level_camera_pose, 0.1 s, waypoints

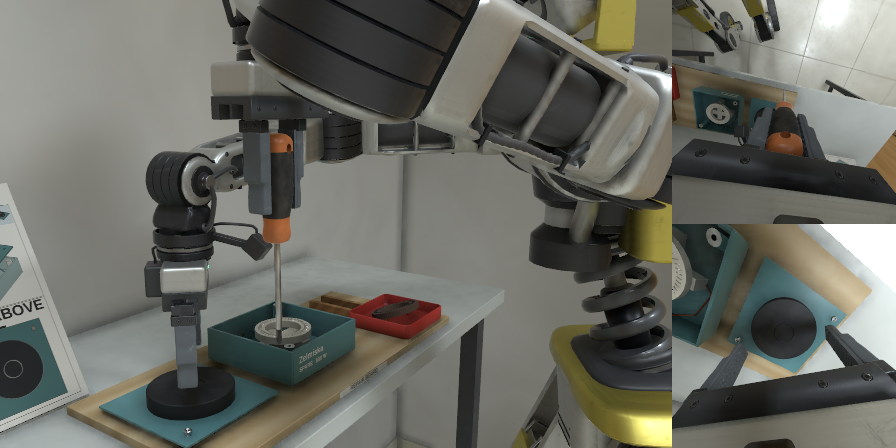R -171 290 666, 0 100 0, 19 0 -98, 109. L -56 85 555, 1 100 0, -56 0 -83, 33. Base. Camera 368, 0 19 98, 100 0 0
R457572417500600500519500402109 L486521389501600500444500417033 B500500500

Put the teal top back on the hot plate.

R457575417500600500518500402109 L486521389501600500444500417023
